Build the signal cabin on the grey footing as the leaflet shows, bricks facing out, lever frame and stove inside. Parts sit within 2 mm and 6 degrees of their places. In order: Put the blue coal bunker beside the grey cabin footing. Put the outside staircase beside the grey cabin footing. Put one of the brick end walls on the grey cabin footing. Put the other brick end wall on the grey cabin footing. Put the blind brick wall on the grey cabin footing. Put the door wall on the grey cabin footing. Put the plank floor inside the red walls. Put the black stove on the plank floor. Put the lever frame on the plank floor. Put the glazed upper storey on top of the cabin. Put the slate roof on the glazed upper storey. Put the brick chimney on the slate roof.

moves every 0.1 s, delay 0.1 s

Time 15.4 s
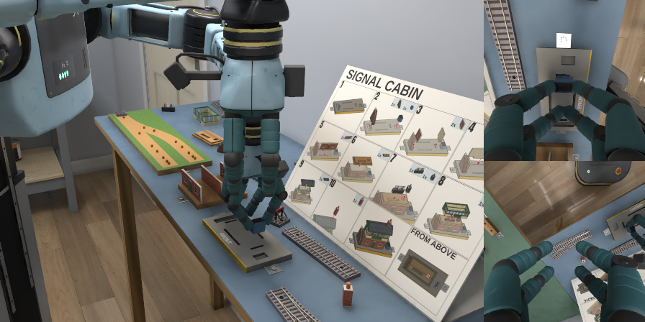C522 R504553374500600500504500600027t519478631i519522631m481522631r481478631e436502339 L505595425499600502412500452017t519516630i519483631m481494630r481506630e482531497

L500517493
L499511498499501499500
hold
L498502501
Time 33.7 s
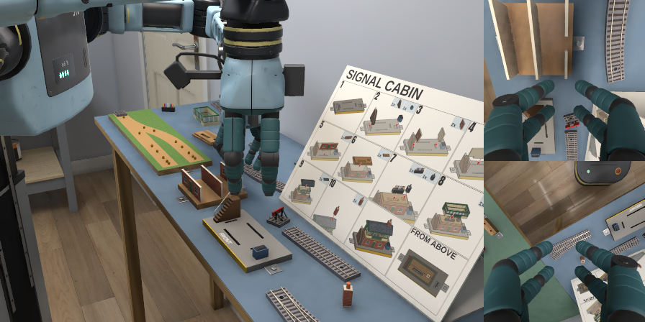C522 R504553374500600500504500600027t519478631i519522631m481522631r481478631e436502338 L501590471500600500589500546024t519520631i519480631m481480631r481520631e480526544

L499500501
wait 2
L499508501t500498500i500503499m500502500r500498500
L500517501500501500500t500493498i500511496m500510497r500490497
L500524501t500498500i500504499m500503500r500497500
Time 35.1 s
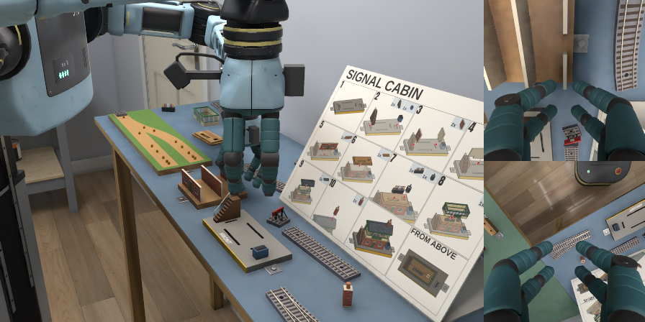C522 R504553374500600500504500600027t519478631i519522631m481522631r481478631e436502338 L502599472500600499589500545019t519518631i519483631m481483631r481517631e480530544

Lt500495500i500505500m500506500r500494500
Lt500495500i500505500m500506500r500495500
Lt500495500i500505500m500505500r500495500
Lt500495500i500505500m500506500r500495500
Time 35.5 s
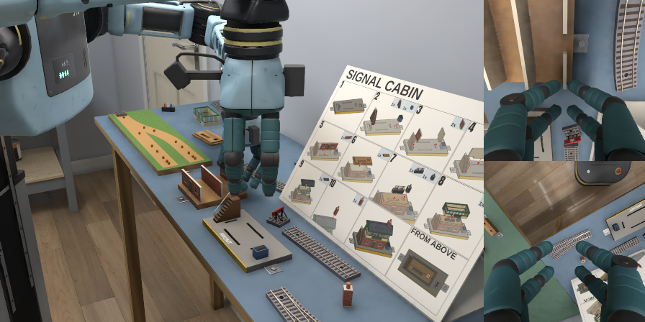C522 R504553374500600500504500600027t519478631i519522631m481522631r481478631e436502338 L502599472500600499589500545007t519511631i519488631m481490631r481511631e480530544

Lt500495500i500505500m500506500r500495500
Lt500499500i500501500m500502500r500497500
Lt500496498i500506497m500506497r500494497
Lt500493496i500513494m500512494r500488494
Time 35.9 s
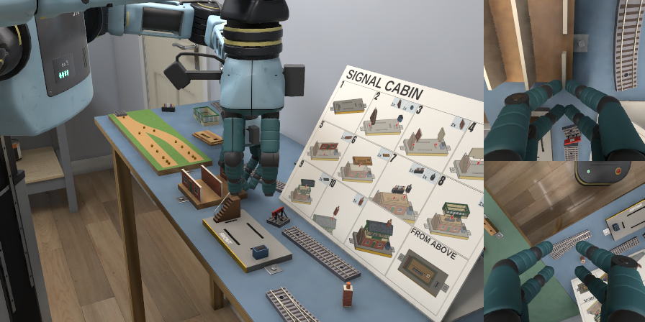C522 R504553374500600500504500600027t519478631i519522631m481522631r481478631e436502338 L502599472500600499589500545002t519508632i519490632m481493632r481507632e480530544

Lt500490494i500517491m500516491r500484491
Li500516492
Lt500490496i500516492
Lm500515492
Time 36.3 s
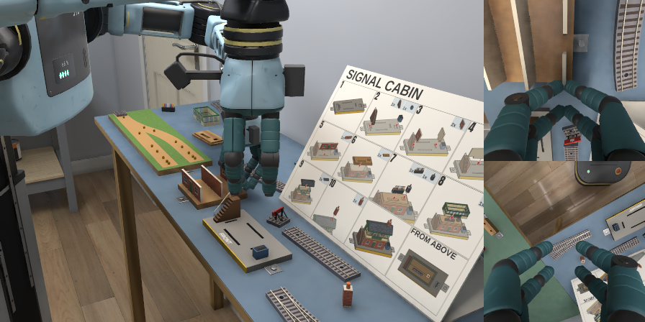C522 R504553374500600500504500600027t519478631i519522631m481522631r481478631e436502338 L502599472500600499589500545000t519507630i519492630m481495631r481506631e480530544

hold
hold
L499490501500502500500
L499479500500505500500
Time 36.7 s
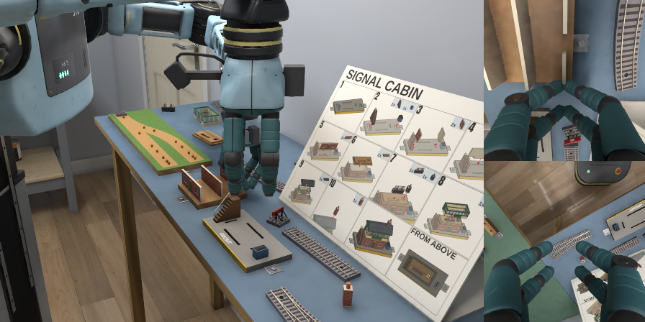C522 R504553374500600500504500600027t519478631i519522631m481522631r481478631e436502338 L502599472500600499589500545000t519507631i519492631m481495631r481506631e480530544

L497464497500516500500
L495453491500529500500
L490450480501543500500
L486455468501552501500
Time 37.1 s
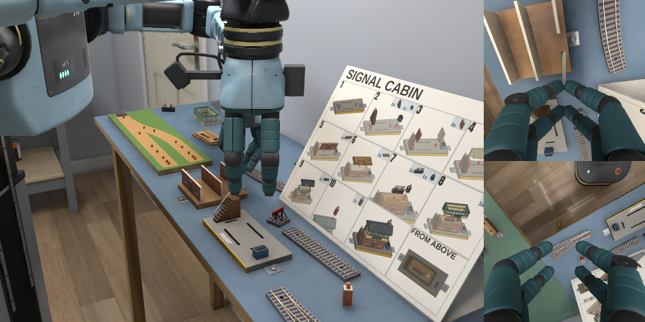C522 R504553374500600500504500600027t519478631i519522631m481522631r481478631e436502338 L501587470500600499597500525000t519507631i519492631m481495631r481506631e480526544

L481468457501557501500
L478482450500558501500
L476498447500559501500
L476513448500557500500
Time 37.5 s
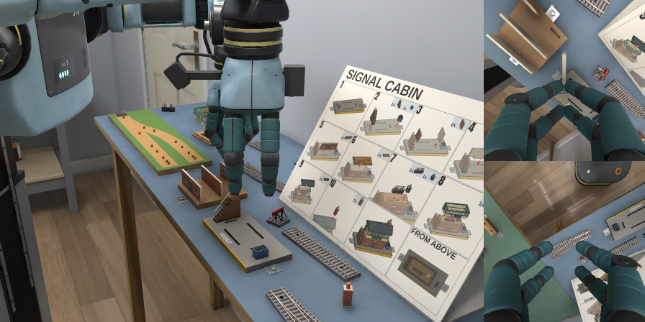C522 R504553374500600500504500600027t519478631i519522631m481522631r481478631e436502338 L495577455499600501592501461000t519507631i519492631m481495631r481506631e484521533

L480529458500552500500
L485539469500544500500
L490541484499530500500
L494536495499518500500
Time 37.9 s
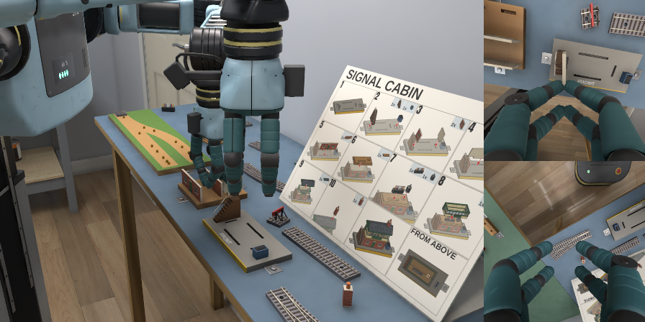C522 R504553374500600500504500600027t519478631i519522631m481522631r481478631e436502338 L489586441499600503555503417000t519507631i519492631m481495631r481506631e486524517

L495528502
L496521505
L497512504
hold
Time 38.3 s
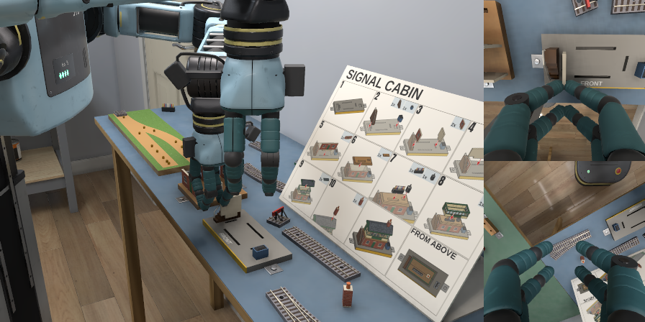C522 R504553374500600500504500600027t519478631i519522631m481522631r481478631e436502338 L487595441499600502546502411000t519507631i519492631m481495631r481506631e485529516

hold
hold
hold
L498501501501500496500
L497503501503501492500
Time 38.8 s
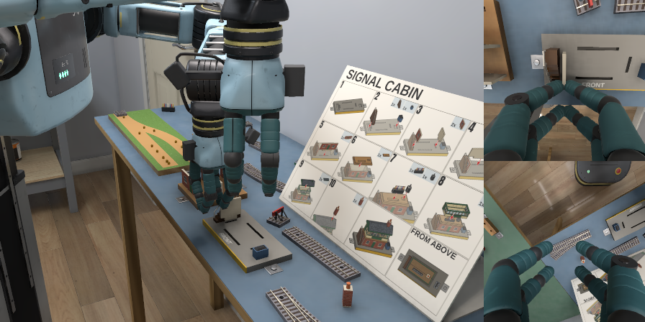C522 R504553374500600500504500600027t519478631i519522631m481522631r481478631e436502338 L487596441499600502546502411000t519507631i519492631m481495631r481506631e485530516

L496504501504501489500
L496504501504501489500e500492488
L497503501503500492500
L498503502
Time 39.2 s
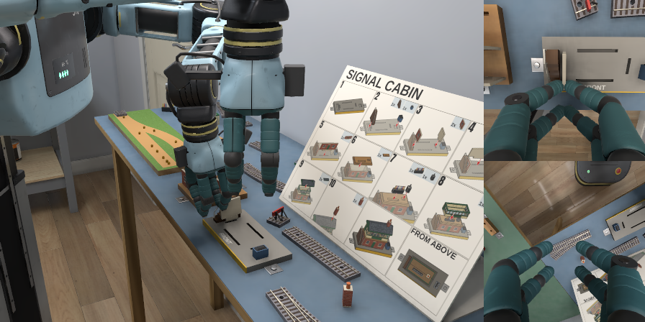C522 R504553374500600500504500600027t519478631i519522631m481522631r481478631e436502338 L487598441511599506545501411000t519507631i519492631m481495631r481506631e485528513

L498503501
L498503501
L497502500
hold
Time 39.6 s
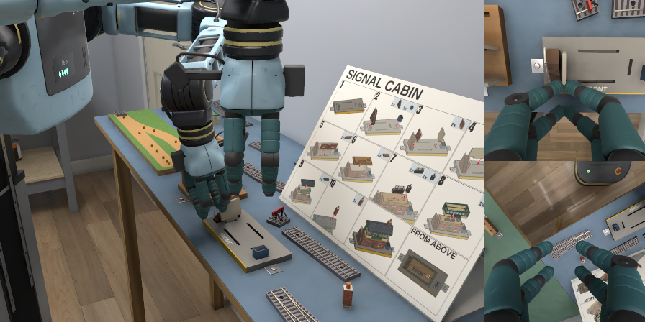C522 R504553374500600500504500600027t519478631i519522631m481522631r481478631e436502338 L486599442513599507545500411000t519507631i519492631m481495631r481506631e485527512

L499499501498500503500
L501498502496500506500
L503498503495500509500
L504498504495500509500
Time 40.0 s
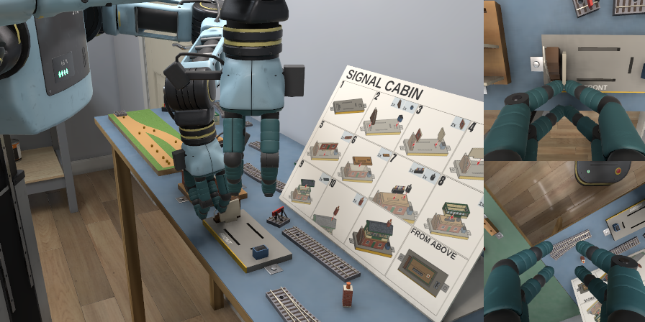C522 R504553374500600500504500600027t519478631i519522631m481522631r481478631e436502338 L486599441509599505545500411000t519507631i519492631m481495631r481506631e485528513

L503500503496500507500
L501503502
hold
hold
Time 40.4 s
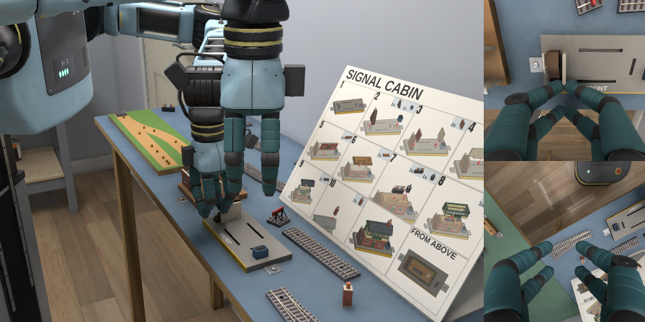C522 R504553374500600500504500600027t519478631i519522631m481522631r481478631e436502338 L487599442501600501545500411000t519507631i519492631m481495631r481506631e485530517

hold
hold
Lt500504499i500497500m500497500r500503500
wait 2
Lt500504499i500497499m500496500r500503499
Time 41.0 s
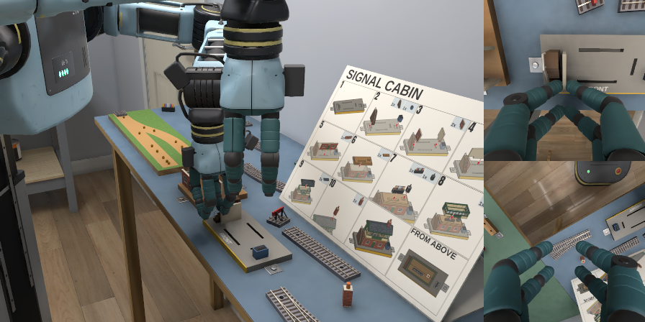C522 R504553374500600500504500600027t519478631i519522631m481522631r481478631e436502338 L487599442501600501545500411003t519510630i519490631m481493631r481508631e485530517

Lt500507501i500499500
Lt500508501r500503499
Lt500505502r500504501
Lr500505501
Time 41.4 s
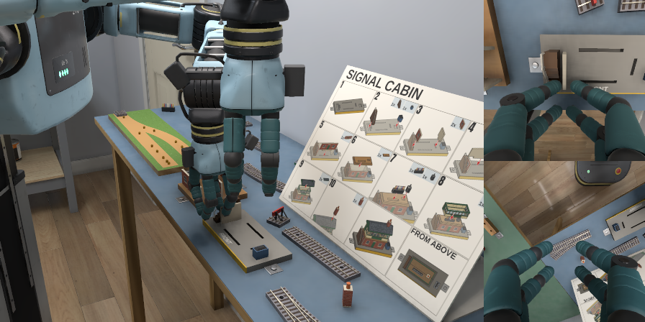C522 R504553374500600500504500600027t519478631i519522631m481522631r481478631e436502338 L487599442501600501545500411011t519516630i519489630m481490631r481510630e485530517

Lr500505501
Lr500505501
Lr500504500
Lr500503500
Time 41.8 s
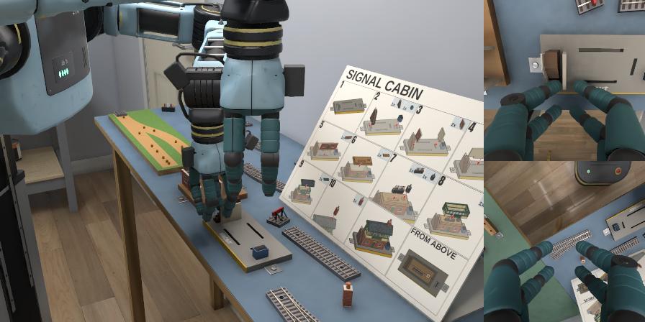C522 R504553374500600500504500600027t519478631i519522631m481522631r481478631e436502338 L487599442501600501545500411013t519518632i519489630m481489631r481515631e485530517

hold
hold
L499492501
L499483502500502500500
L499471508500509500500
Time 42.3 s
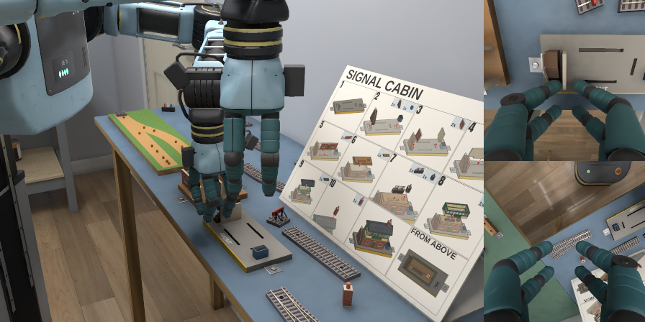C522 R504553374500600500504500600027t519478631i519522631m481522631r481478631e436502338 L487599442501600501545500411013t519518632i519489630m481489631r481518631e485530517

L499463516500519501500
L500463532500530501500
L500469547500539501500
L500478558500545500500
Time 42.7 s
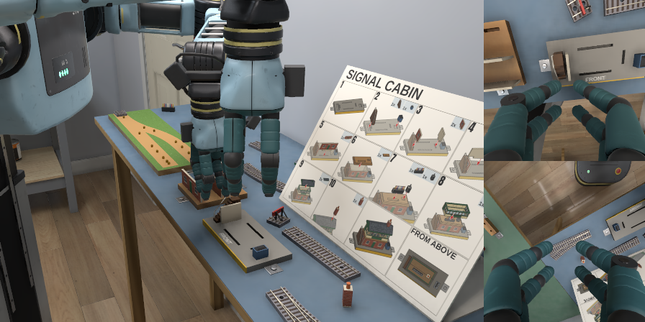C522 R504553374500600500504500600027t519478631i519522631m481522631r481478631e436502338 L487588446501600500529500404013t519518632i519489630m481489631r481518631e485524522

L500486563501549500500
L500493564501551500500
L500497564501552501500
L500502564501552501500
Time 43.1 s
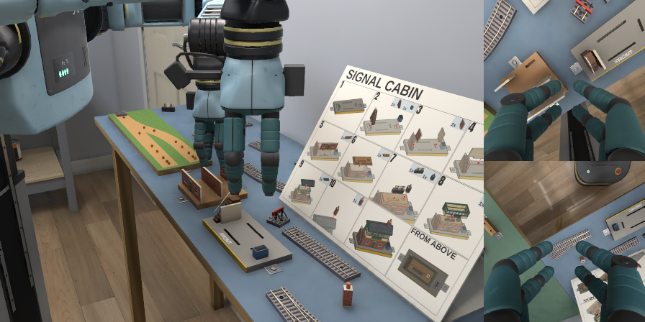C522 R504553375500600500504500600027t519478631i519522631m481522631r481478631e436502338 L488582466502600499475500403013t519518632i519489630m481489631r481518631e481520542

L500506564502550501500
L500512560502544501500
L500516553501537501500
L500520539501528501500
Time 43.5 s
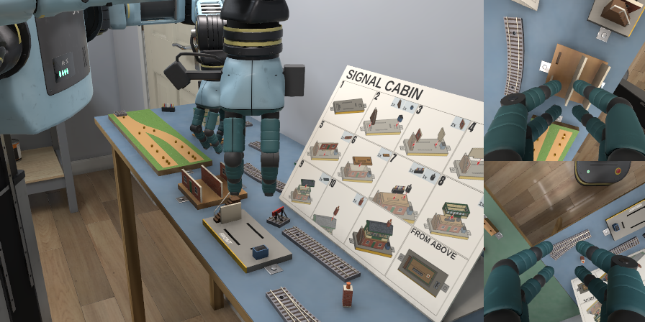C522 R504553374500600500504500600027t519478631i519522631m481522631r481478631e436502338 L489584486501600499427500432013t519518632i519489630m481489631r481518631e471521561

L499519526501519500500
L499514514501510500500
hold
hold
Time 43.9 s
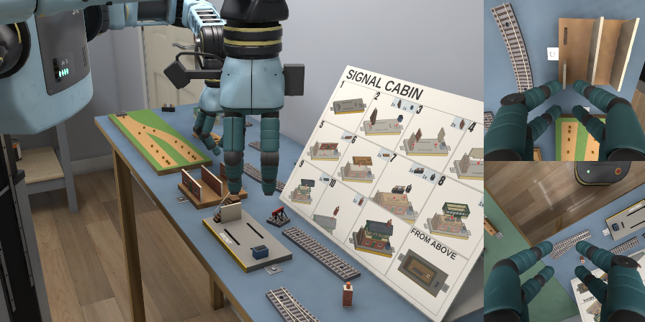C522 R504553375500600500504500600027t519478631i519522631m481522631r481478631e436502338 L489590497500600500411500454013t519518632i519489630m481489631r481518631e463523569

hold
hold
L499508500i500494500m500493500r500499500
L499517500
L499523500m500494500
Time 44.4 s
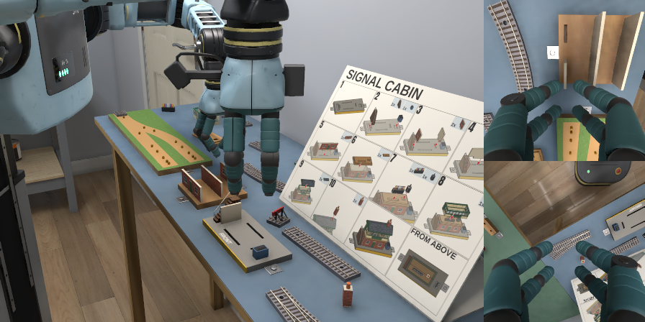C522 R504553374500600500504500600027t519478631i519522631m481522631r481478631e436502338 L489591498500600500411500454014t519518632i519488631m481488631r481518631e463523569

L499523500
L499516500
hold
hold
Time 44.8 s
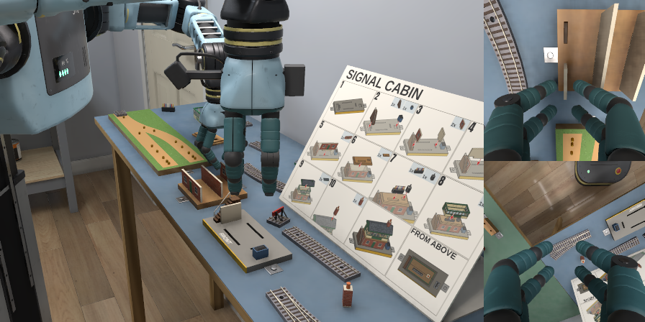C522 R504553374500600500504500600027t519478631i519522631m481522631r481478631e436502338 L489599497500600500411500454019t519518632i519483631m481482631r481517631e464526568

hold
hold
Lt500494499i500504500m500505500r500496500
hold
Lr500496500
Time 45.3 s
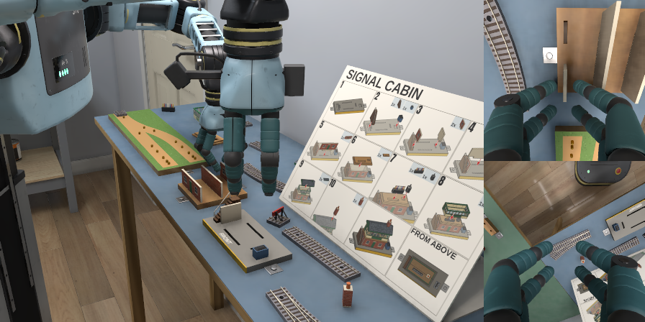C522 R504553374500600500504500600027t519478631i519522631m481522631r481478631e436502338 L489599497500600500411500454018t519517631i519483631m481483631r481517631e464527568

Lt500495500i500504500m500505500r500496500
Lm500505500r500496500
Lt500496500i500504500r500496500
Lt500495500i500504500m500505500r500496500
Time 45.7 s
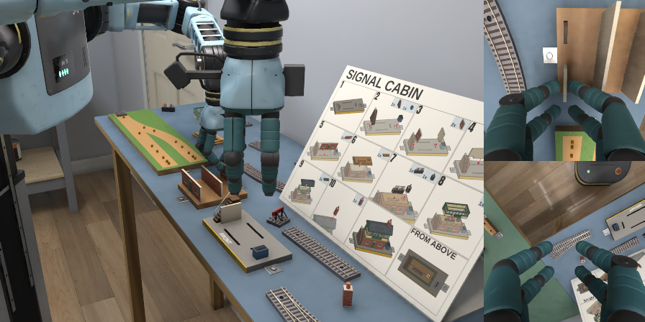C522 R504553374500600500504500600027t519478631i519522631m481522631r481478631e436502338 L489599497500600500411500454006t519510631i519488631m481489631r481512631e464527568

Lm500505500r500496500
Lt500499500i500499500m500505500r500496500
Lt500501500i500499500r500496500
Lt500497499i500504499m500503499r500497499
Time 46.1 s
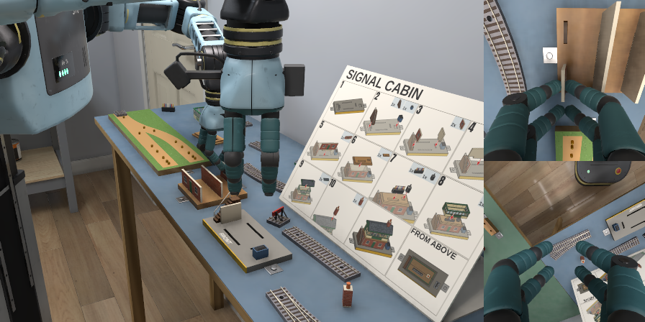C522 R504553374500600500504500600027t519478631i519522631m481522631r481478631e436502338 L489599497500600500411500454002t519507631i519489631m481494631r481508631e464527568

Lt500493497i500511496m500509495r500491496
Lt500489495i500517493m500515492r500486492
Lt500489495i500516492m500515491r500485492
hold
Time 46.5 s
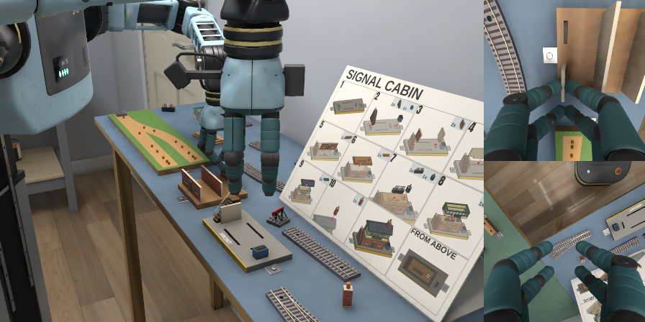C522 R504553374500600500504500600027t519478631i519522631m481522631r481478631e436502338 L489599497500600500411500454000t519506631i519491631m481495631r481507631e464527568

hold
L499491500
L499482499500498500500m500514493
L500468494500492500500e505485496
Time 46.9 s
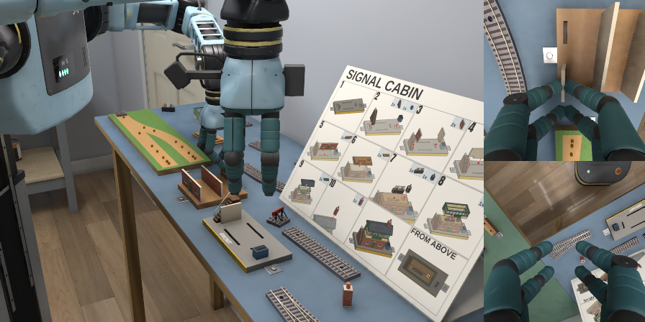C522 R504553374500600500504500600027t519478631i519522631m481522631r481478631e436502338 L489598497500600500411500454000t519506631i519491631m481495630r481506630e464526568

L501459486500485499500
L505456470501478499500
L507459455501472499500
L510468442501467500500
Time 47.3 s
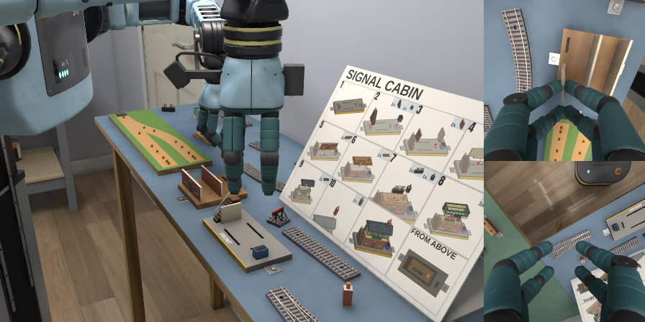C522 R504553375500600500504500600027t519478631i519522631m481522631r481478631e436502338 L490585491501600500421501439000t519506631i519491631m481495630r481506630e467521565

L511477435500463499500
L510486432500461499500
L510491431500460498500
L510495431500459499500
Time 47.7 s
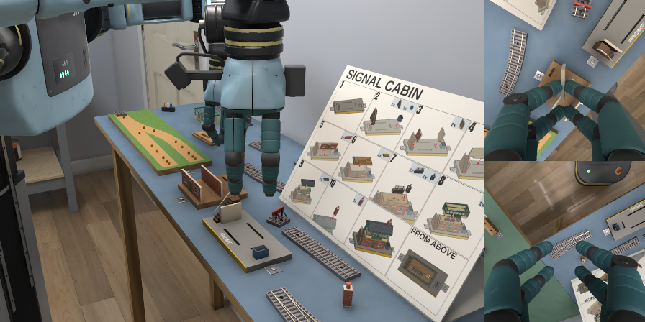C522 R504553374500600500504500600027t519478631i519522631m481522631r481478631e436502338 L494578470501600502453502412000t519506631i519491631m481495630r481506630e479518547

L511499431500459498500
L512504431500460498500
L512508432500461498500
L511515433500463499500
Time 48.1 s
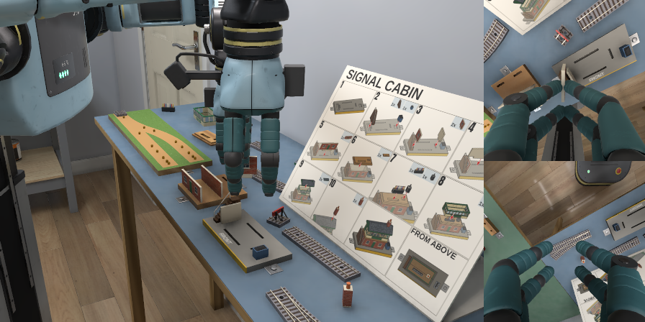C522 R504553374500600500504500600027t519478631i519522631m481522631r481478631e436502338 L498577446500600504498504400000t519506631i519491631m481495630r481506630e486518523

L510522437500466499500
L509529448500471498500
L507534462500477498500
L504533477499485498500
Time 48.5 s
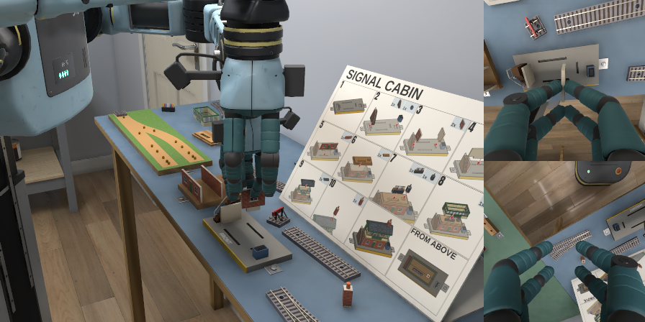C522 R504553374500600500504500600027t519478631i519522631m481522631r481478631e436502338 L501585426498600506536506407000t519506631i519491631m481495630r481506630e483522499

L502531489499492498500
L501525497
L501519500
L500511501
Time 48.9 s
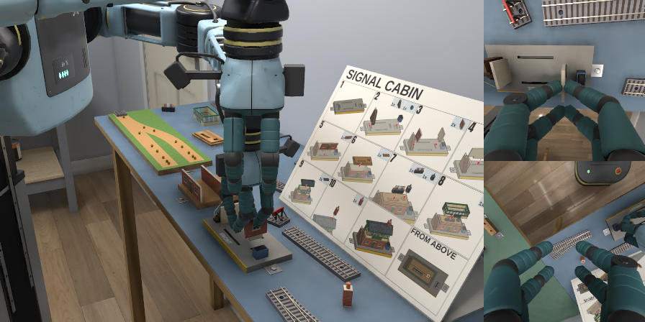C522 R504553374500600500504500600027t519478631i519522631m481522631r481478631e436502339 L502595421499600505545506411000t519506631i519491631m481495630r481506630e480528491

hold
hold
hold
hold
L501499503497499503500
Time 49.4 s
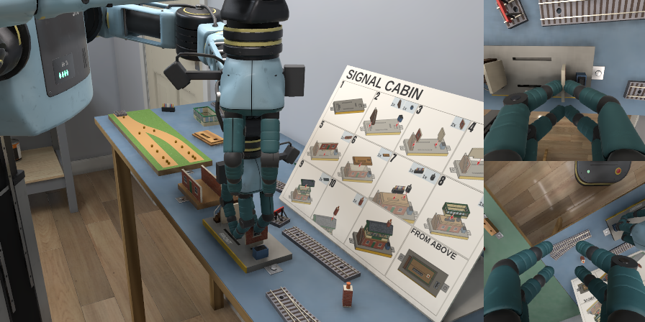C522 R504553374500600500504500600027t519478631i519522631m481522631r481478631e436502338 L502597421499600505545505411000t519506631i519491631m481495630r481506630e479529490

L502498503495499507500
L503498504493499510500
L503498504493500510500
L502500504495500507500
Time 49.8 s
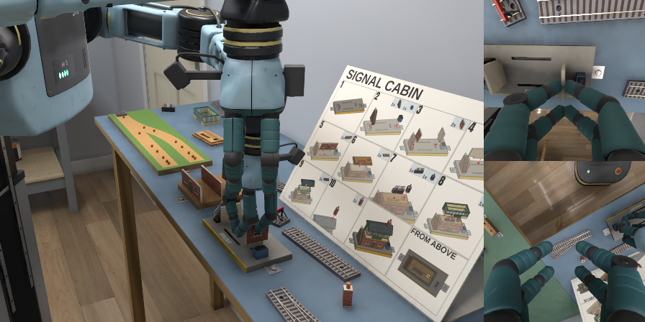C522 R504553374500600500504500600027t519478631i519522631m481522631r481478631e436502338 L503596421491600500546504411000t519506631i519491631m481495630r481506630e480530492

L500501502
L499502502
L499502501
L500502502
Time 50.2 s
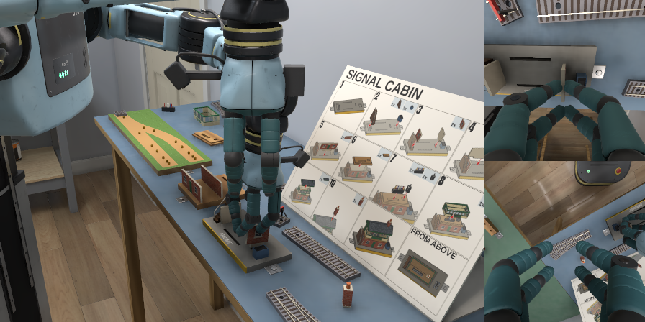C522 R504553374500600500504500600027t519478631i519522631m481522631r481478631e436502338 L503597422487599497545503411000t519506631i519491631m481495630r481506630e480531494

L501501502
L499501502501500497500
L497501500503500493500
L495502499505500491500
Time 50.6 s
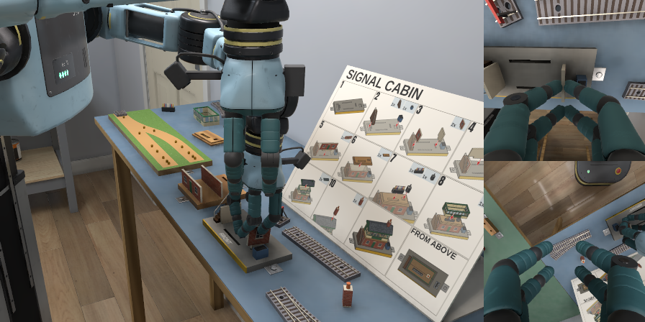C522 R504553374500600500504500600027t519478631i519522631m481522631r481478631e436502338 L504598422488599497546503411000t519506631i519491630m481495630r481506630e480532494

L494503499505500490500
L495504499
L497505500502500496500
L498503501501500498500
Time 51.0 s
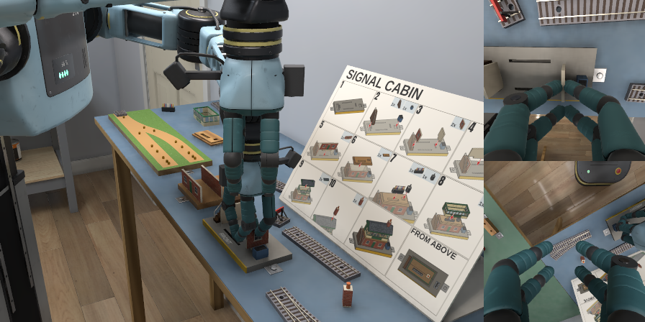C522 R504553374500600500504500600027t519478631i519522631m481522631r481478631e436502338 L503599421498600502546503411000t519506631i519491630m481495630r481506630e480530492

hold
L499500501
hold
hold
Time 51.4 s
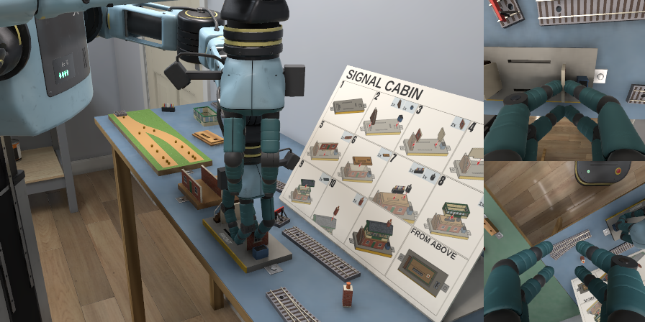C522 R504553374500600500504500600027t519478631i519522631m481522631r481478631e436502338 L503600421499600503546503411000t519506631i519491630m481495630r481506630e480530492

hold
Lt500495498i500508497m500507497r500493497
Lt500501500i500500501m500500501r500499500
Lt500502500i500498500m500498500r500502500
Lt500504500i500496500m500496500r500504500
Lt500507500i500493499m500493499r500506500
Lt500507500i500493500m500493500r500506500
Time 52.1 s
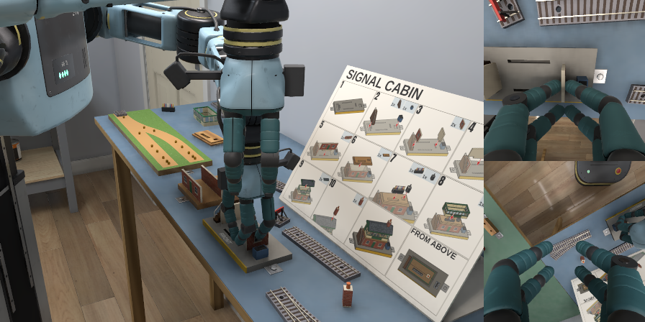C522 R504553374500600500504500600027t519478631i519522631m481522631r481478631e436502338 L503600421499600503546503411003t519508631i519489631m481493631r481508631e480531492

Li500498500m500494500
Lr500503500
hold
hold
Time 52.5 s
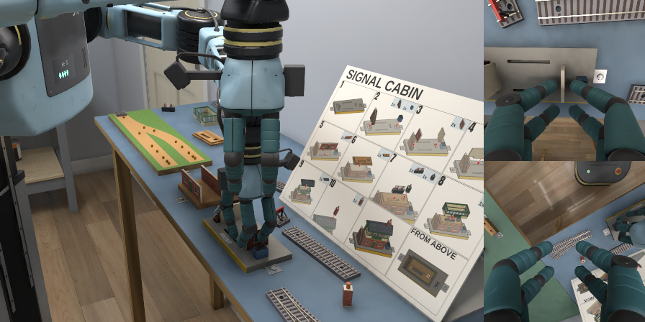C522 R504553374500600500504500600027t519478631i519522631m481522631r481478631e436502338 L503600421499600503546503411014t519515631i519484631m481486631r481514631e480531492

L499491501
L498483503500501500500
L496474511500508500500
L492471523499518500500
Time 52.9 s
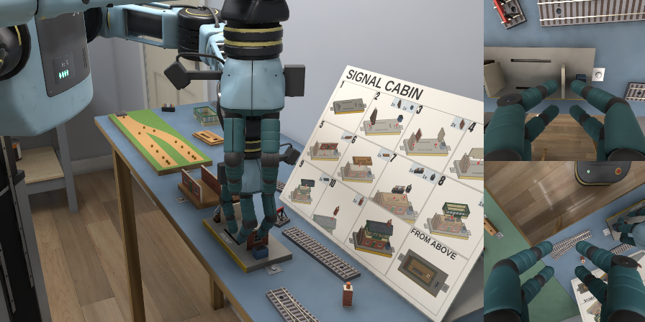C522 R504553374500600500504500600027t519478631i519522631m481522631r481478631e436502338 L503597421499600503545503411014t519515631i519485631m481485631r481515631e480529492

L488474539499530500500
L484480551499539500500
L482488559500546501500
L481493560500549501500
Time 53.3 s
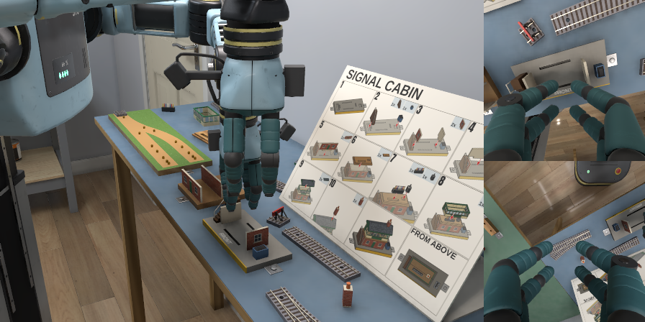C522 R504553374500600500504500600027t519478631i519522631m481522631r481478631e436502338 L499589434501600501512501401014t519515631i519485631m481485631r481515631e485524506

L480497560500551501500
L480498559500552501500e495493560
L480500561500552501500e490494560
L480502561501550502500e486495558
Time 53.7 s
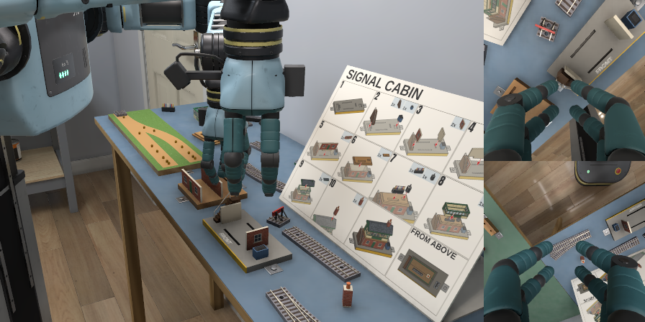C522 R504553374500600500504500600027t519478631i519522631m481522631r481478631e436502338 L493587453502600500455501411014t519515631i519485631m481485631r481515631e485522527

L481504558501544502500e482497554
L483506552501537502500
L487508542501528501500
L490509531501520501500
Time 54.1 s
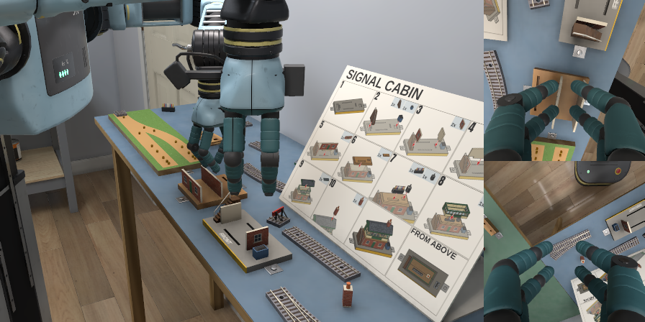C522 R504553374500600500504500600027t519478631i519522631m481522631r481478631e436502338 L488589472501600499418500443014t519515631i519485631m481485631r481515631e480520546

L493507518
L496504509500505501500
hold
hold
